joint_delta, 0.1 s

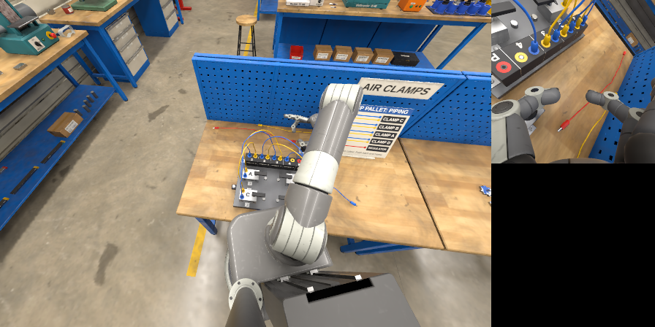R joints 33 65 -18 68 -93 -111 120, 577 -253 140, 6 76 -65, 85 30 43, 39, tips 0 -32 158, 30 124 157, 0 30 160, -30 124 157. Torso joints 876. Base. Camera 7 144 890, 51 -10 -85, -19 -98 0

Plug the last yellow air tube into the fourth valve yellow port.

R441477456526480600329499t500500500i500500500m500500500r500500500 B500500500
